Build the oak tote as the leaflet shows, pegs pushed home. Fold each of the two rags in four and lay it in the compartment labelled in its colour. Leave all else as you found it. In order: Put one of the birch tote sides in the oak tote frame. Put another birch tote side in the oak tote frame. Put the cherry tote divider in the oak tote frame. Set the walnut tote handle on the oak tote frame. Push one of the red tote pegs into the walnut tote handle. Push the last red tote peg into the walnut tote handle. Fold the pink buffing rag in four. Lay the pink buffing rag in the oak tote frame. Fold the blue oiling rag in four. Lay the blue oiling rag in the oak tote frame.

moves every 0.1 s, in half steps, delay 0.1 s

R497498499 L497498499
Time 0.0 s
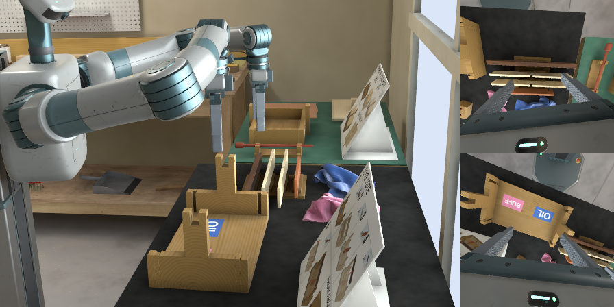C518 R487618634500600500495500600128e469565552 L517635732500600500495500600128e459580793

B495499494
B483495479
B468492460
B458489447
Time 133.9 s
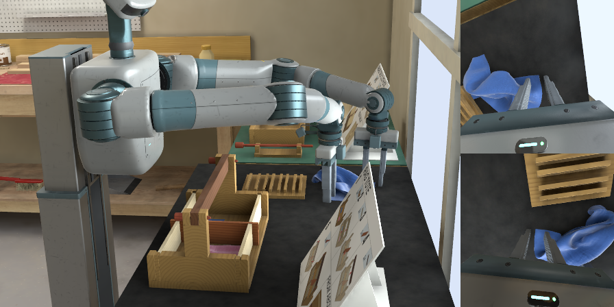C518 R567684696501600503541497591037e527591623 L605684723497600501595503470036e538604771

hold
hold
L495506499
R498506501500500500486 L493506500498500501487
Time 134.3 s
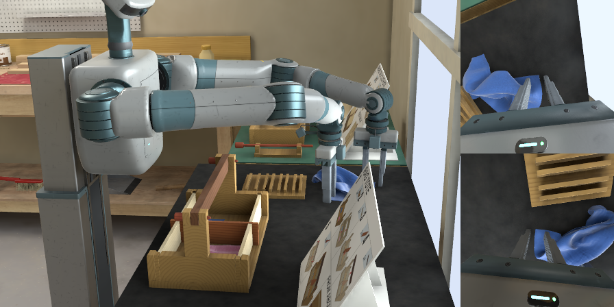C518 R567684696501600503541497591037e527592623 L605684723497600501595503470036e538604771

R500506504 L488506500
R502506508500500500477 L488506502500500500489
R503506510 L485506502
R503506510500500500493 L486506503500500500494
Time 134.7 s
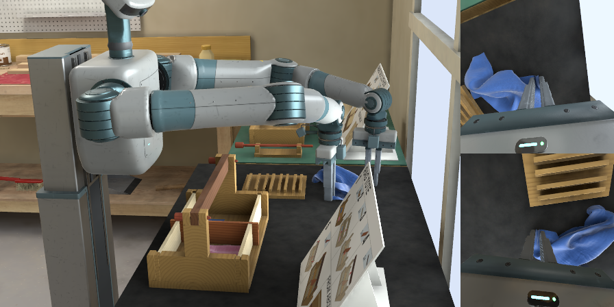C518 R567684697501600503541497591013e527592624 L604684723497600501595503470013e537604772

R504506511500500500493 L484506504501500502494
R501508511 L484506504498500501495
R501508511 L486506503
L488506502
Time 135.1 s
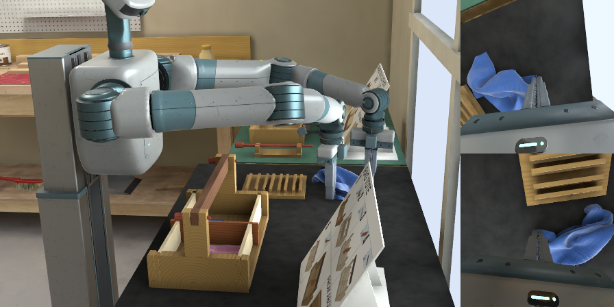C518 R568684699501600503541497591004e527593626 L602684724497600501595503470002e536604774

R500508504 L489506501501500502500
R499508503
hold
hold
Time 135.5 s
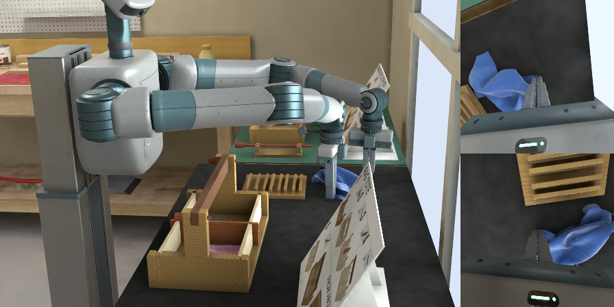C518 R569684700501600503541497591004e527593627 L601684724497600501595503470002e536604775

hold
R498500501 L497498502
R497490499502498499500 L497488502e502490496
R497470499502494499500 L497470502500502500500
R496446498500490500495 L498444504
R495416499499482498500 L498414508499506498500
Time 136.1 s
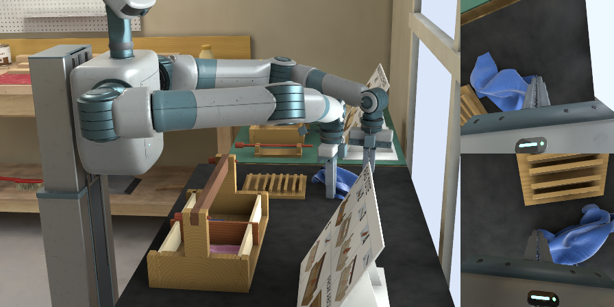C518 R569683700501600503540497592003e527592626 L601683725497600501595504470002e536603775

R493394500499472498500 L497392515500508500500
R494376506500458500500e498462501 L501374525500512500500e496440514
R495362507498446501500e491430512 L501362534500514500500e495432515
R493354508497438502500 L502352540499518498500e491428517
